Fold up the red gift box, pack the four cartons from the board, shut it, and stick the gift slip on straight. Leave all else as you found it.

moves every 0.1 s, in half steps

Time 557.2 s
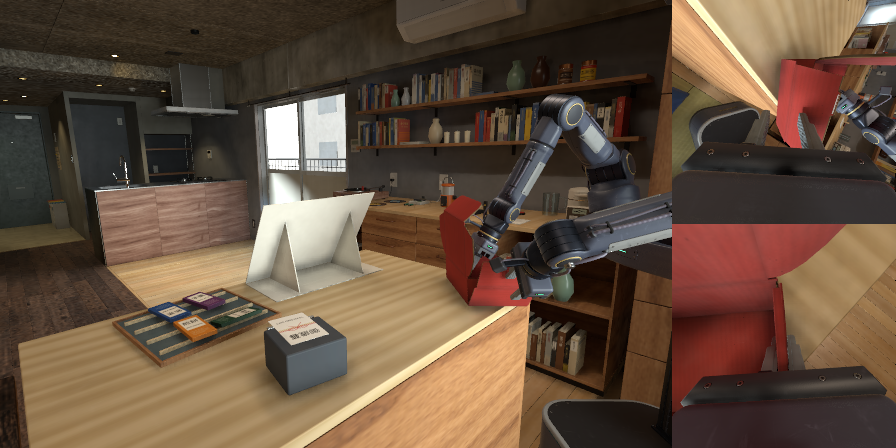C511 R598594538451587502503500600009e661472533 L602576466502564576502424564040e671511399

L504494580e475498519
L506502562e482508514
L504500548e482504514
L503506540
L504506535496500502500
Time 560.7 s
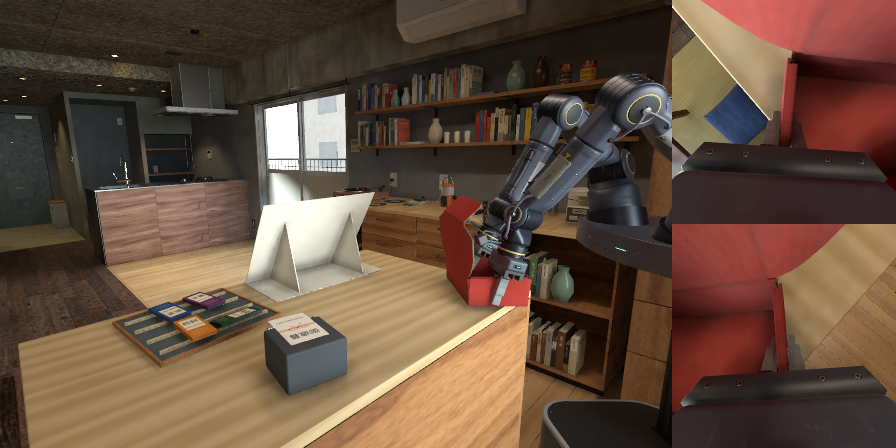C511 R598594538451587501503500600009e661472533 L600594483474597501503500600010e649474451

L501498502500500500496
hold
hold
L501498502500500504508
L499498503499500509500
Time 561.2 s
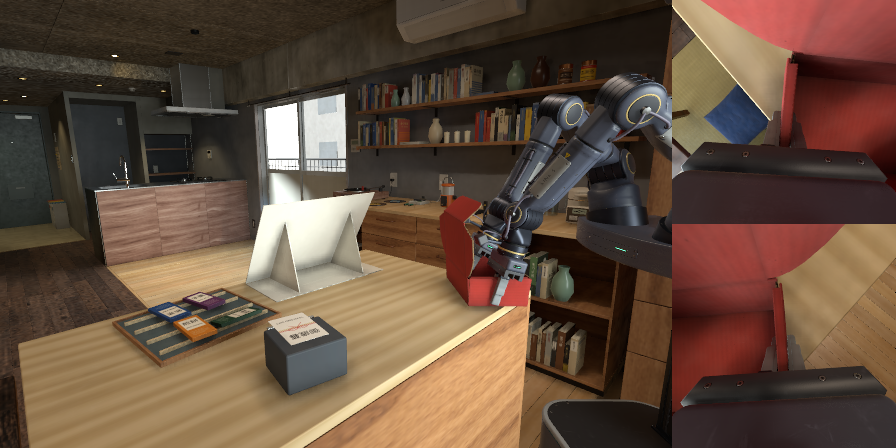C511 R598594538451587501503500600009e661472532 L600594483473596501503500600009e649474451

L496500502500500515500
L494500500501500523500e503480555
L496500502501500523500
L501504502500500522508
L501508502501502523500
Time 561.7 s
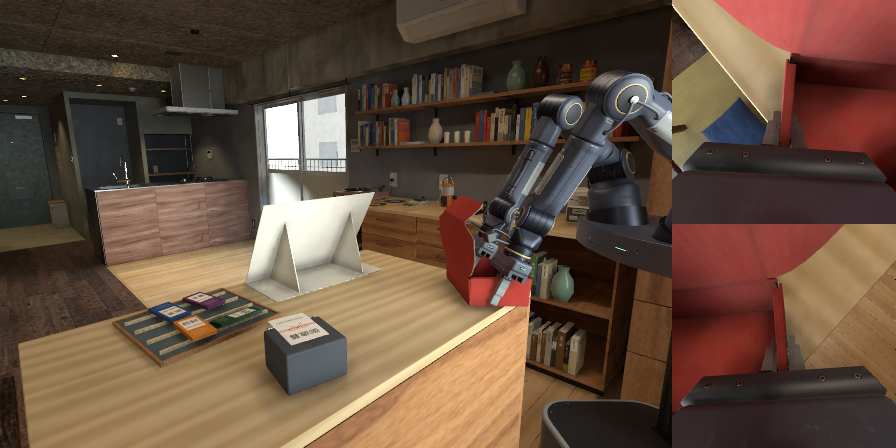C511 R598594538451587501502500600009e661472533 L598594483458591500502501600010e649471460

L500512504501502519500
L502516504501502513500
L504518505
hold
hold
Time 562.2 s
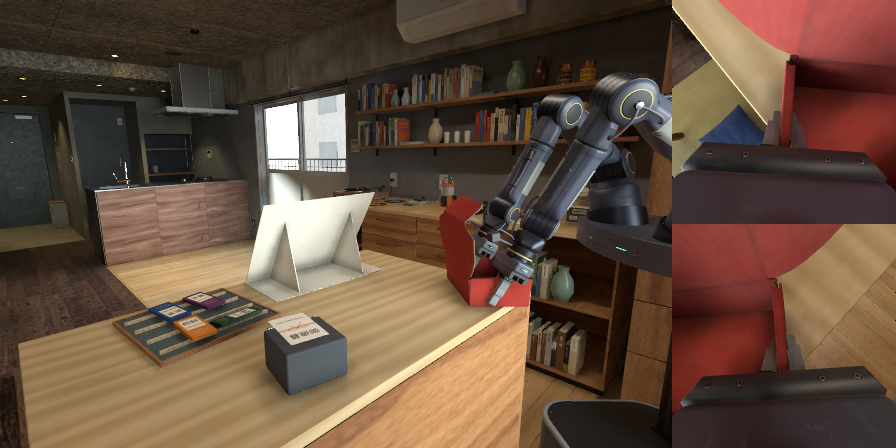C511 R599594538452588501502500600009e661472533 L597594483453588501502500600010e649472456

R502500499 L505506502500502506492
R506498498 L505498502
R507498497 L505496502
R506494498 L503494503
R504468498 L502468504
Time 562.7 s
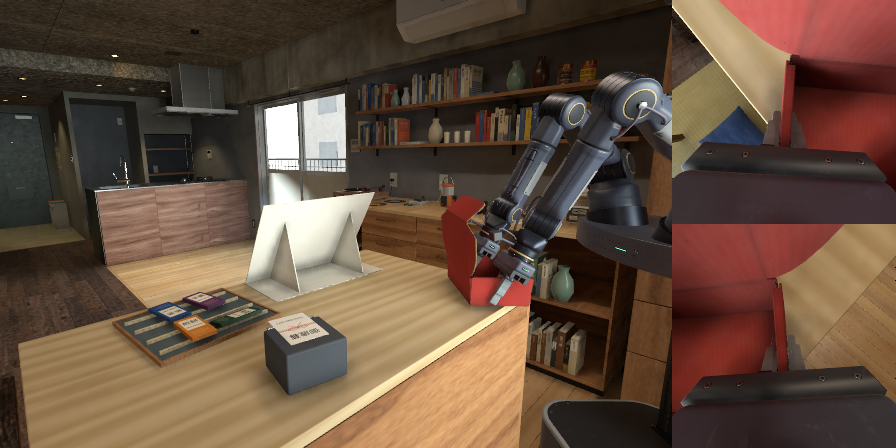C511 R599593538450587501503500600009e662471531 L598593483451587501503500600009e649472454

R501436497 L502434504e532446515
R504406498 L503404503e554418532
R503388501 L502388506e568412535
R502376499 L502376504501500502500e575420498
R502372499 L502372504
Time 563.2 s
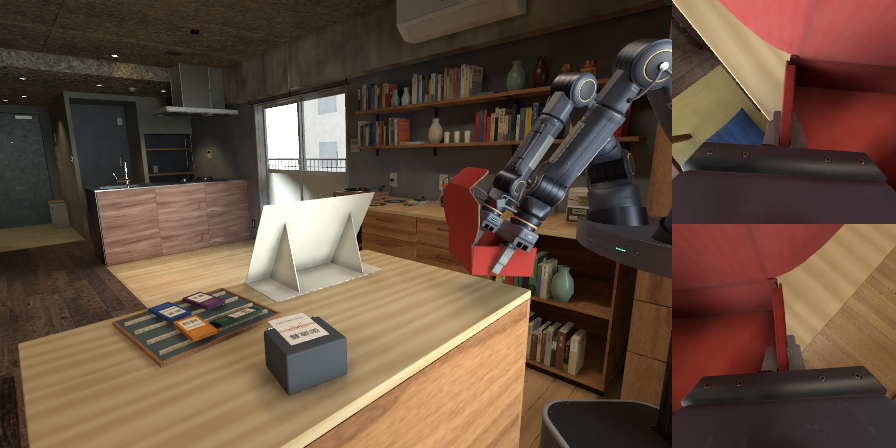C511 R599570538449586501503500600009e673454539 L598570483451587501503500600009e664454458

R501368497 L501366502
R501368497 L500368504
R502368499 L500370504
R502366499 L500366504
R502368499 L502368504
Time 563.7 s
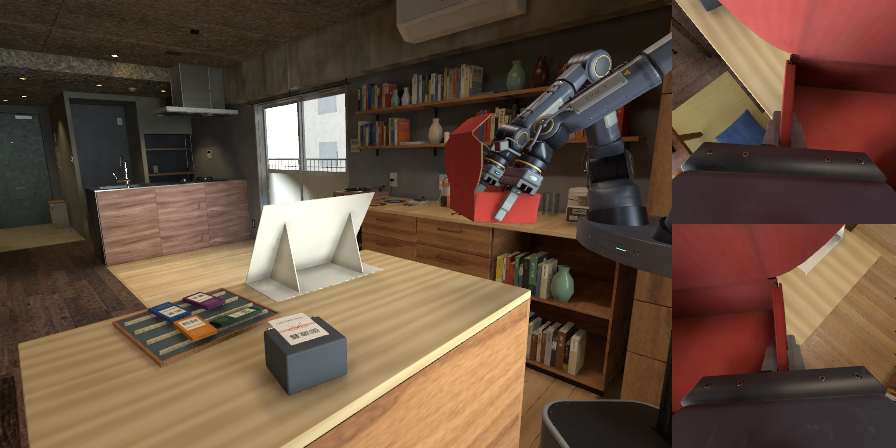C511 R599535538449586501503500600009e691438552 L598535483451587501503500600009e682442446

R502378499 L502376504
R502418499 L502418506
R504470500 L502470506
hold
hold
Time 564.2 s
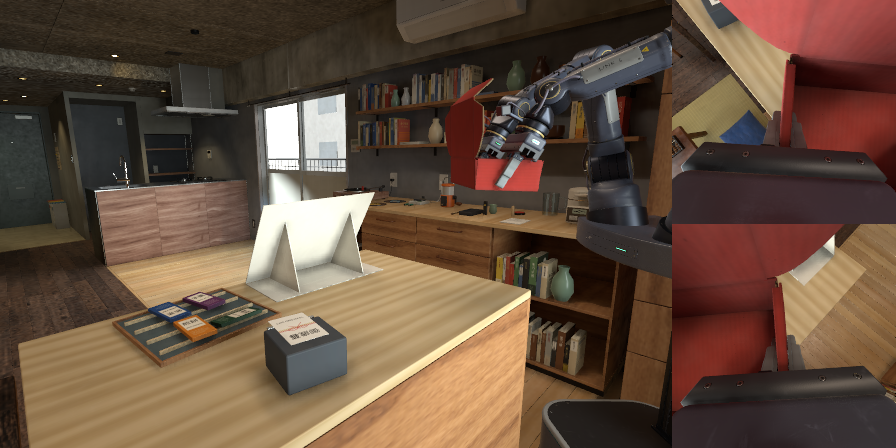C511 R599519538449586501503500600009e697435558 L598519483451587501503500600009e689440444

hold
B502494503
B505484509
B510473516
B513463522
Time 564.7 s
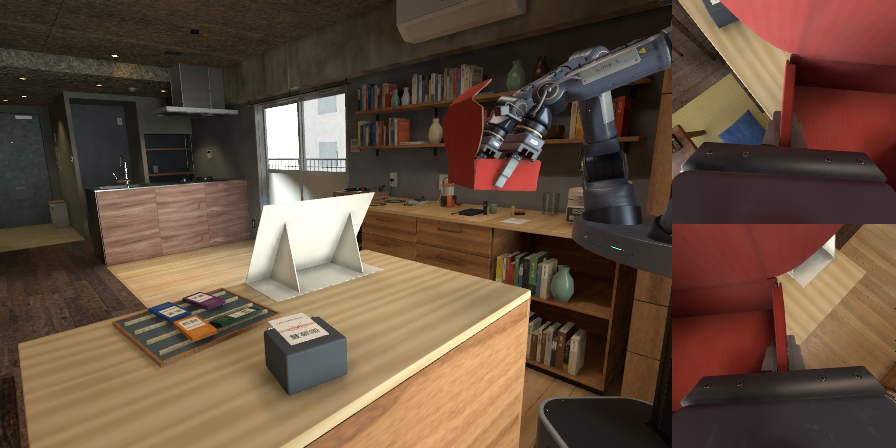C511 R597519540449586500500500600009e694435563 L597519485451587500500500600009e689440448

B517454527
R503498501 B519447531
B522441535
B523439537
B524437538
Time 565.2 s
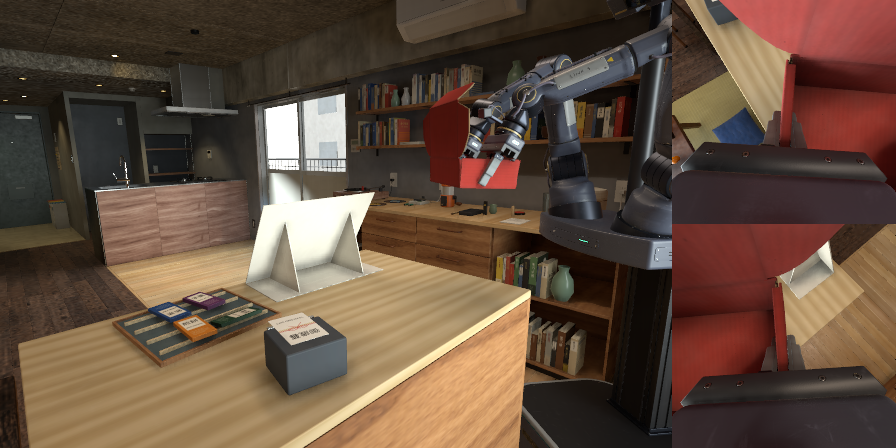C511 R585519552450586494489500599009e679435586 L591519497451587494489500599009e687440472

B523438537
B522441535
B519448531
B517454527
B513463521
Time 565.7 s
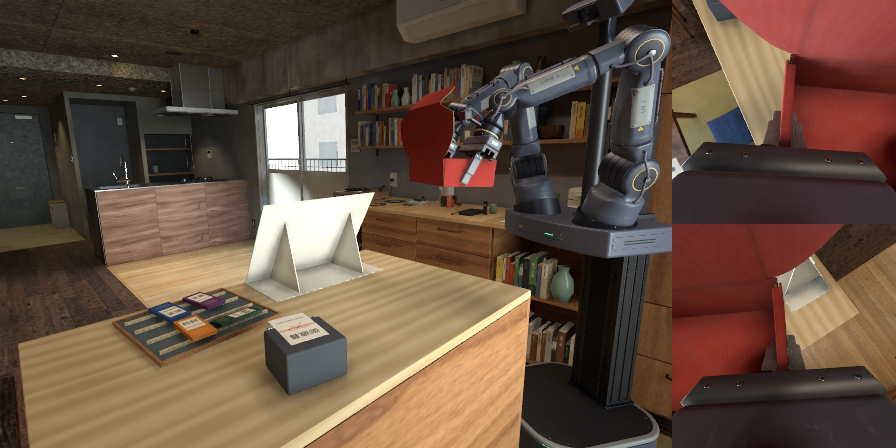C511 R571519563451586488477500597009e660435608 L584519510452587488476500597009e682440495

B509473516
B505484510
hold
B501495503
B502490505
